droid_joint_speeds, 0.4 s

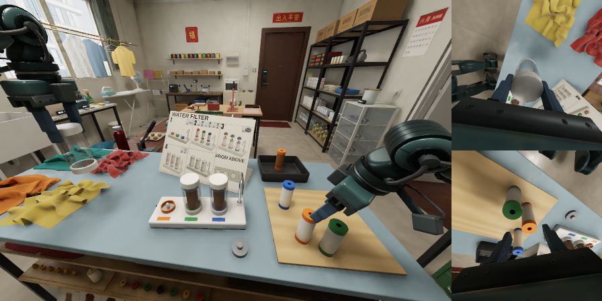R joints 114 82 -94 136 -82 83 -155, 352 -266 143, 30 17 -94, -50 86 0, 63. L joints 136 40 -123 63 -60 105 104, 509 352 297, -1 1 -100, 100 -5 -1, 55. Torso joints 296. Base. Head -5 28. Camera 120 -8 432, 88 -8 -46, -9 -100 0

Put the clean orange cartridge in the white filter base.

[-0.20, -0.10, -0.11, 0.01, -0.25, -0.20, 0.10, 0.43, 0.00, 0.00, 0.00, 0.00, 0.00, 0.00, 0.00, 0.59, 0.000, 0.000, 0.000, 0.000, 0.00, 0.00]
